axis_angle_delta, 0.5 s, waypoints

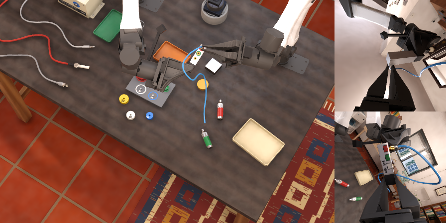R 406 84 309, -18 98 -7, 31 12 94, 21. L 346 107 348, 37 -86 35, 91 25 -34, 8. Camera 1154 409 1799, -36 -19 -91, -45 89 -1

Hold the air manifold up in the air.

right position: 0.0 0.0 0.0; rotation: -0.17 0.98 -0.06 0.3; gripper: 1.1
left position: -0.1 0.0 0.0; rotation: 0.48 0.25 -0.84 0.2; gripper: 2.3
